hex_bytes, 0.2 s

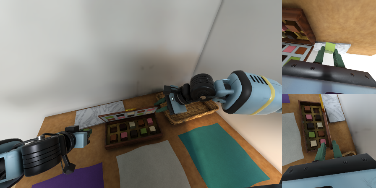R 80 375 311, -58 78 24, -19 -42 89, 22. L -254 446 225, -2 75 66, -100 0 -3, 28. Base. Head -6 43. Camera 524, 0 68 73, 100 0 0

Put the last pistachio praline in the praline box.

800800800800800800CBC8447937BA6FE7FE6D0C05800800800800800
